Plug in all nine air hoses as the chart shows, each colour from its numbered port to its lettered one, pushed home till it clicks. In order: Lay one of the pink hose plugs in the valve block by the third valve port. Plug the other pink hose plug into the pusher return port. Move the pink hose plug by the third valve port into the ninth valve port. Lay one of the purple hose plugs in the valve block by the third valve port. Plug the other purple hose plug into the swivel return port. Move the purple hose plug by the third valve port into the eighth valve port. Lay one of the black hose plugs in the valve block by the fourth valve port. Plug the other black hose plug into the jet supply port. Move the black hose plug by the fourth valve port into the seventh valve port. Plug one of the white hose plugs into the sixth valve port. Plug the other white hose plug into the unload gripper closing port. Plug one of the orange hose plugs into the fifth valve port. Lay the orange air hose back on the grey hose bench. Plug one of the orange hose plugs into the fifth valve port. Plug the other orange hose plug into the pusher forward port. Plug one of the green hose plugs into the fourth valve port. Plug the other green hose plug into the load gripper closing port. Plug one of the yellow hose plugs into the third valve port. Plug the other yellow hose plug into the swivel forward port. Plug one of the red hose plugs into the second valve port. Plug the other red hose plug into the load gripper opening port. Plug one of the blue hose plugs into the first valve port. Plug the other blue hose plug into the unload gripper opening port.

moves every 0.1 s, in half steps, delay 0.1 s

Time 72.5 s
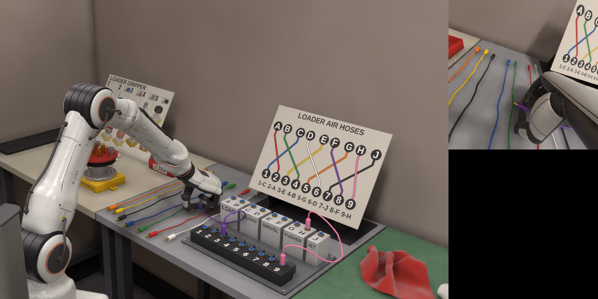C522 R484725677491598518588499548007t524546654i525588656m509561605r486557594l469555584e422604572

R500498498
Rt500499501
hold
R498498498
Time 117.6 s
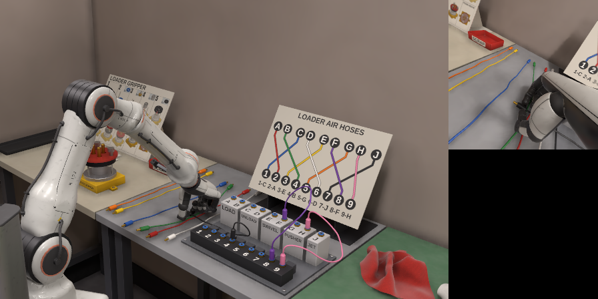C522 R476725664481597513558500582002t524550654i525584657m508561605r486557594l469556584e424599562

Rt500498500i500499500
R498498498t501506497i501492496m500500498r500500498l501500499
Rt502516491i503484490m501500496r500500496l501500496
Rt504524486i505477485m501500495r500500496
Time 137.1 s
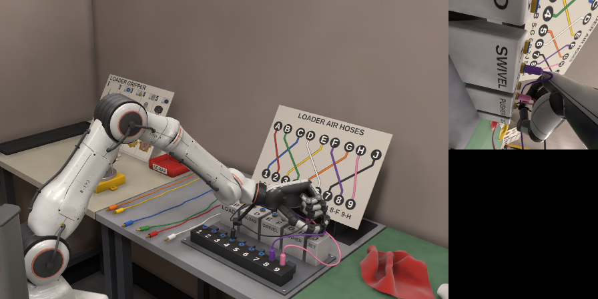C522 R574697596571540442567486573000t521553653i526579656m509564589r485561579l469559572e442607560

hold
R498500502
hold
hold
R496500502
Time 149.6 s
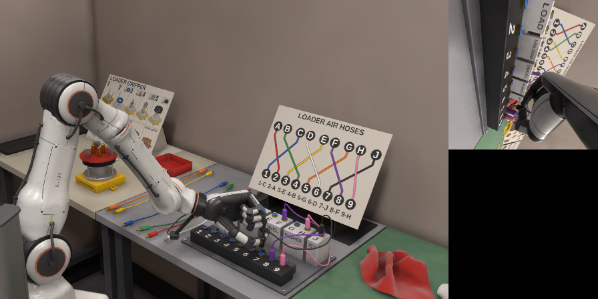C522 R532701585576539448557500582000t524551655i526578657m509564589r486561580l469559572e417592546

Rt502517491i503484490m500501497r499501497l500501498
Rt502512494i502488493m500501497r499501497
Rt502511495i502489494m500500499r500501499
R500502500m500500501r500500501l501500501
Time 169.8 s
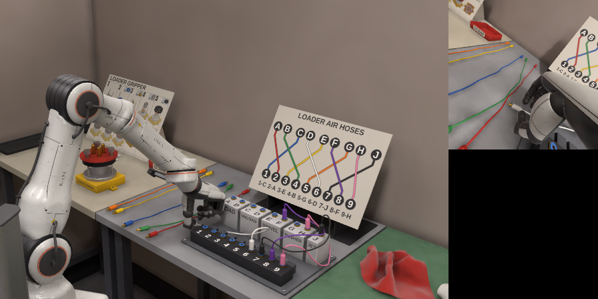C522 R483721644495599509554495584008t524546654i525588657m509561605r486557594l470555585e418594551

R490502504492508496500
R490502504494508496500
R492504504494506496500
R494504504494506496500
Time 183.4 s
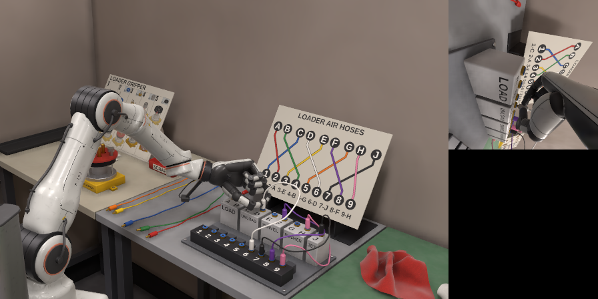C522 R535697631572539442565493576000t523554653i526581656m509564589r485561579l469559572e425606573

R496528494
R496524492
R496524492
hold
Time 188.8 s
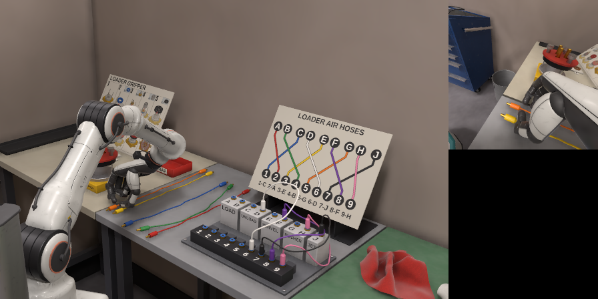C522 R415724677474592472426500568008t524546655i525588657m509561605r486557594l470556584e424620591

R500506498
R500506498
R500508498
R500498498t500499500
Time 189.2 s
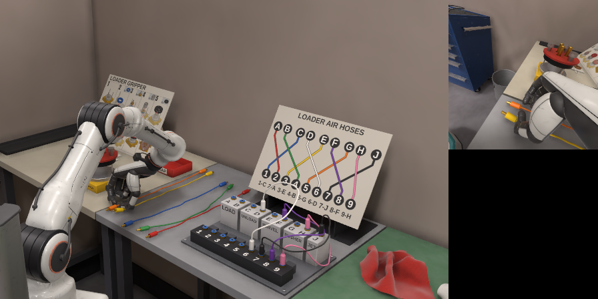C522 R415725677474592472426500568007t525546654i525588656m509561605r486557594l470556584e424621592

hold
hold
Rt499500501
hold
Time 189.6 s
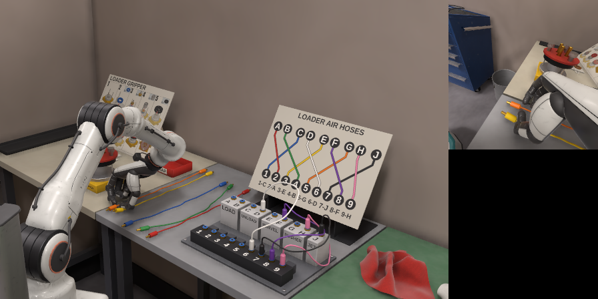C522 R415725677474592472426500568008t525546654i525588657m509561605r486557594l470556584e424620591

hold
R498498496
R496496494
R488496484
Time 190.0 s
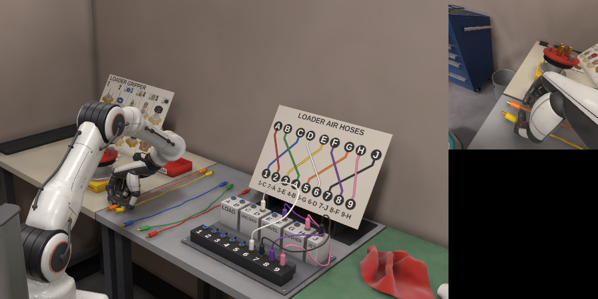C522 R415725676474592472426500568008t524546655i525588657m509561605r486557594l470556584e423620591

R480498474
R484498480t500499500
R494500492
hold
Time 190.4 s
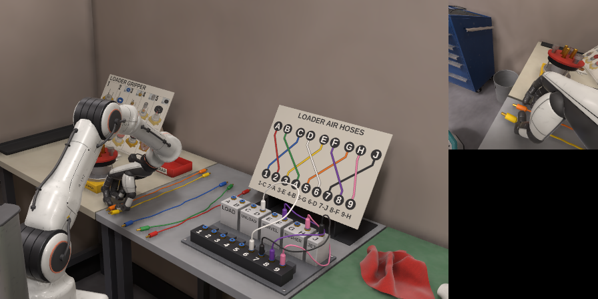C522 R412725673474593472426500568008t524545655i525588657m509561605r486557594l470556584e422617589

hold
hold
Rt500503500i500497500
Rt500505500i500495500
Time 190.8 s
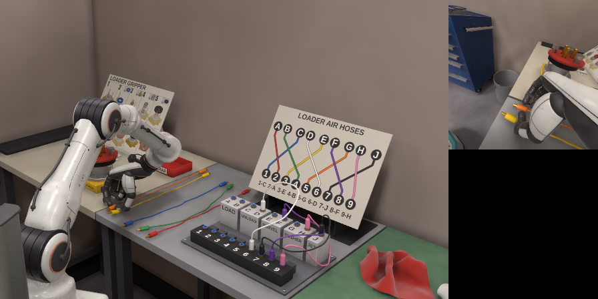C522 R412725673474592472426500568008t524545655i525588657m509561605r486557594l470556584e422617589

Ri501495500
Rt500504500i501494500
Ri501494500
Rt500503500i500494500
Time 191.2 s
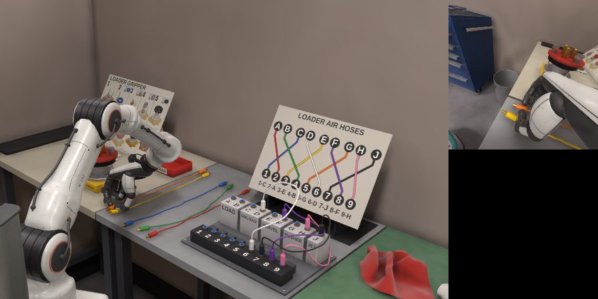C522 R412725673474592472426500568000t524550655i526582657m509561605r486557594l470556584e422617589

Rt501504497i501494497
Rt502515492i503485491m500500496r500500496l500500497
Rt503525486i505476484m500499495l501500496
Rt503526486i505476484m500500495r500500496l501501496
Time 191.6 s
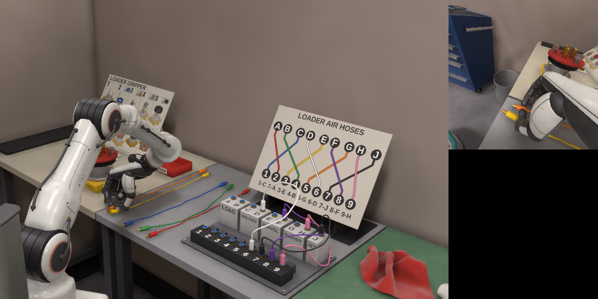C522 R412725673474592472426500568000t525551654i526579656m509561603r486557591l470556583e422617589

Rm500500495r500500496l501501496
Rm500500495r500500496
R500498498m500500496r500501496l500501497
Rm500500496r500501496l500501497
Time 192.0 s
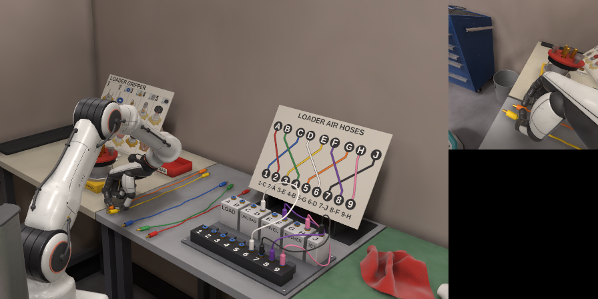C522 R412725673474592472426500568000t525552654i526579656m509561596r486557586l470557578e422617589

R500492496t503524487i505477486m500500496r500501496l500501497
R502470490502500498500t503520489i504481488m500500496r500501496l500501497
R506448478502502496500t502516492i503484491m500501496r499501496l500501497
R509436456496504488500t502514494i503487493m500501497l500501497
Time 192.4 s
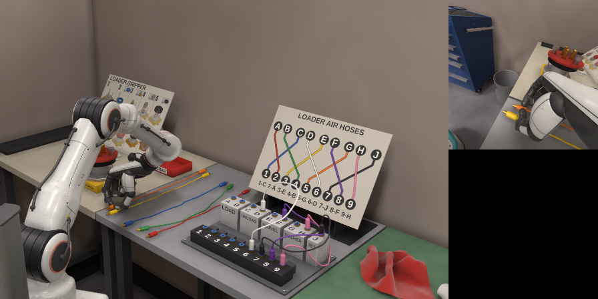C522 R412721672475593473427500568000t524552655i526578657m509561591r486558581l469558574e421613585

R515434436488506478500t502516492i503484491m500502498r499502498l500501498
R517440424482508470500t503519490i504482489m500502499
R519448416478510466500t503521488i505480487r500502500
R519458412478510464500t503524487i505477486
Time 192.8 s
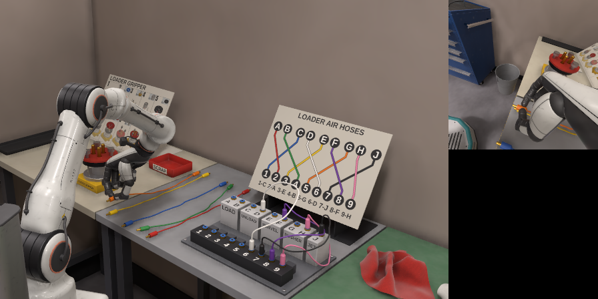C522 R417708657489593466433519571000t524552655i526579657m509564588r486560579l469560571e413600569

R519464412477510460500t504526485i506475484m500500501l501500501
R519470416479510458500
R519474418481512458500
R519478418483512456500
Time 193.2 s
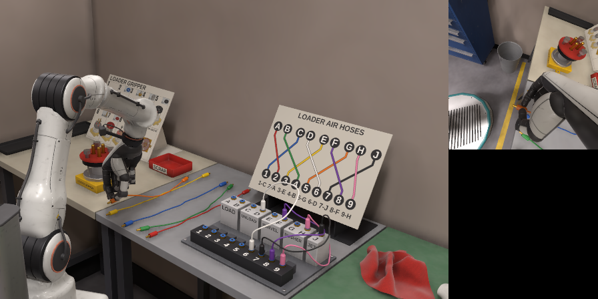C522 R422700637512587452449546573000t524552655i526578657m509564589r486561580l469560572e405592553

R519478420487510454500
R523478424493508452500
R527478426497508452500
R533478428503510454500
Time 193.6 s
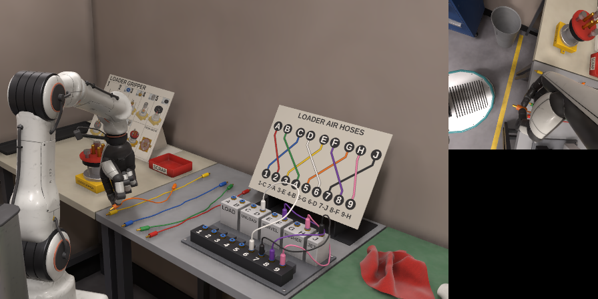C522 R429695620535576445475564573000t524552655i526578657m509564589r486561580l469560572e399588536

R537480432507510454500
R543480437511510456500
R549478443515510456500
R557478449519510456500
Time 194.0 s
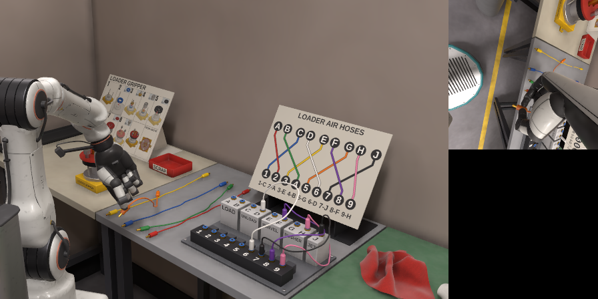C522 R438691605554566447503561579000t524552655i526578657m509564589r486561580l469560572e396589517

R563478459521510460500
R572480467523512460500
R578482479524512462500
R584482491524514462500
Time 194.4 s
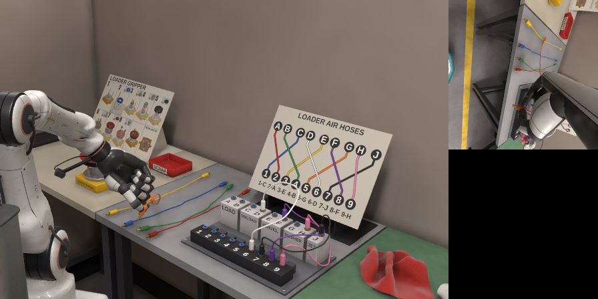C522 R454686597567557452527542587000t524552655i526578657m509564589r486561580l469560572e394591505

R588482503522512464500
R594484511522512466500
R600488515522510468500
R604492517520510468500
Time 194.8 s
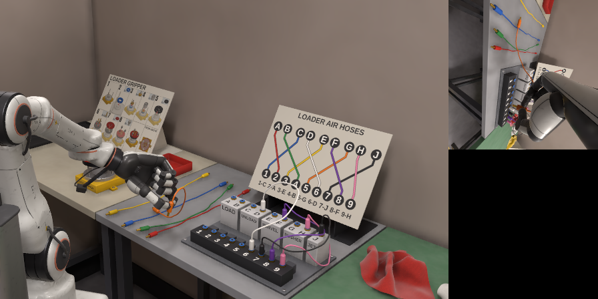C522 R474681598575548453544518588000t524552655i526578657m509564589r486561580l469560572e393589512

R608496515520508472500
R612506513518506478500
R616520504514506482500
R602542497508504488500
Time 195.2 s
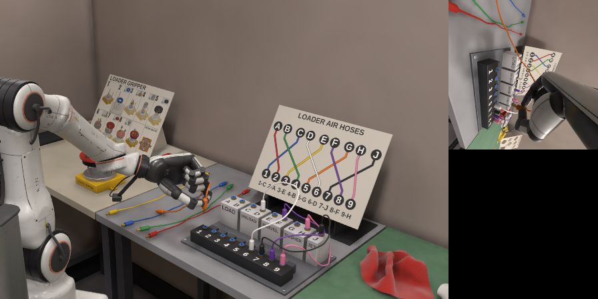C522 R498681600578541453552498585000t524552655i526578657m509564589r486561580l469560572e398588530

R588560489504502492500
R566564485500502498500
R548562485496504502500
R532554490494504502500
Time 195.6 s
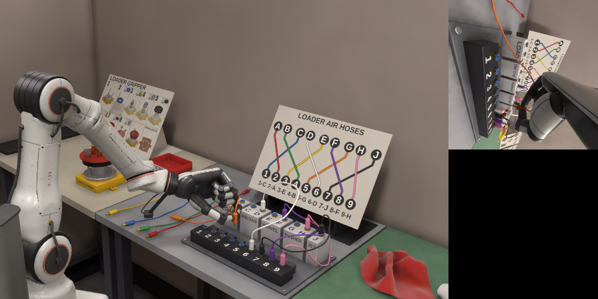C522 R516694598577540450556496583000t524552655i526578657m509564589r486561580l469560572e409590545

R518544496494502502500
R508526496496500502500
R502508498
hold
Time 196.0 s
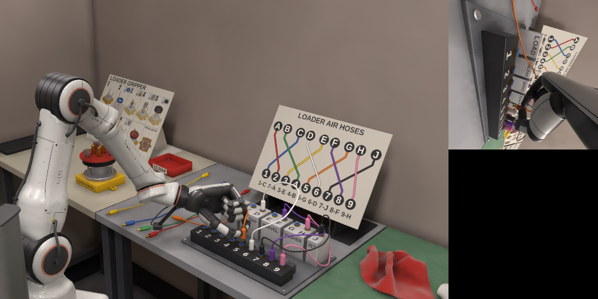C522 R519701596575539447557500582000t524552655i526578657m509564589r486561580l469560572e413592550

Rt503524487i505478486m500501499r500501499l500500499
Rt503519490i504482489m500501497r499501497l500501498
R500500500t502515493i503485492
R498502502t502513494i503487493m500500499r500501499
